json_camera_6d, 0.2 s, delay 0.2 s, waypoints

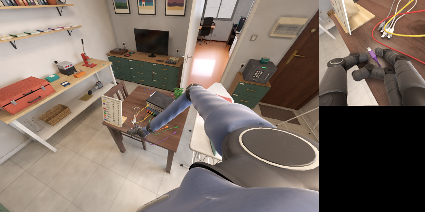R -270 245 1151, -50 9 86, 84 -19 51, 0, tips 0 -20 169, 15 17 178, -15 -25 119. Base. Camera 1733, 0 -72 -69
{"arm": {"position": [-0.270, 0.245, 1.151], "rotation": [-0.209, -0.978, -0.019, 0.838, -0.189, 0.512], "gripper": 0.000, "thumb": [0.000, -0.020, 0.169], "index": [0.015, 0.017, 0.178], "middle": [-0.015, -0.025, 0.119]}, "base": [0.000, 0.000, 0.000]}

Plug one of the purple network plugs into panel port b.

{"arm": {"position": [-0.270, 0.247, 1.152], "rotation": [-0.209, -0.978, -0.019, 0.838, -0.189, 0.512], "gripper": 0.000, "thumb": [0.000, -0.020, 0.168], "index": [0.015, 0.016, 0.178], "middle": [-0.015, -0.025, 0.119]}, "base": [0.000, 0.000, 0.000]}
